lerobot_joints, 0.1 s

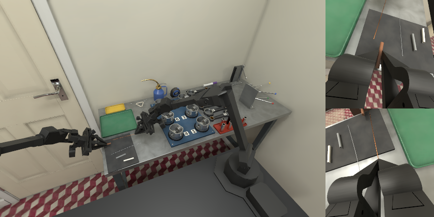R joints 33 31 96 58 40 83, 442 -93 34, 4 67 -74, 100 -5 1, 0. L joints 32 32 97 66 43 75, 431 84 30, -1 -73 -69, -100 0 1, 6. Camera -128 -30 695, 71 -27 -65, -36 -93 0
{"right_j1.pos": 32.7, "right_j2.pos": 31.0, "right_j3.pos": 96.4, "right_j4.pos": 57.9, "right_j5.pos": 40.0, "right_j6.pos": 83.1, "right_grip.pos": 0, "left_j1.pos": 32.5, "left_j2.pos": 32.5, "left_j3.pos": 97.3, "left_j4.pos": 65.7, "left_j5.pos": 42.7, "left_j6.pos": 74.8, "left_grip.pos": 9}

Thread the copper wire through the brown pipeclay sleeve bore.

{"right_j1.pos": 33.7, "right_j2.pos": 29.6, "right_j3.pos": 99.0, "right_j4.pos": 59.4, "right_j5.pos": 38.8, "right_j6.pos": 82.0, "right_grip.pos": 0, "left_j1.pos": 31.3, "left_j2.pos": 32.5, "left_j3.pos": 97.2, "left_j4.pos": 66.2, "left_j5.pos": 44.7, "left_j6.pos": 72.8, "left_grip.pos": 5}
